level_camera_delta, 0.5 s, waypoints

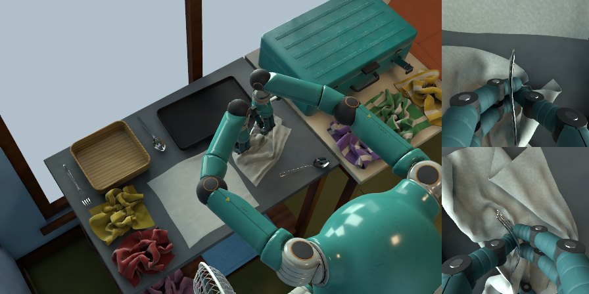R 189 1636 1086, 12 98 -16, 59 -21 -78, 0, tips 0 -7 145, 12 5 146, -12 8 146. L 101 1668 1023, 5 100 1, -59 2 81, 0, tips 0 6 146, 12 -2 146, -12 -3 148. Base. Camera 2466, 2 85 52, 100 -2 0

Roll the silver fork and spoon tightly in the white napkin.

R511500507500500500500t500523486i500479489m500482491 L497502497500500500501t500470480i500522487m500526485 B500500500
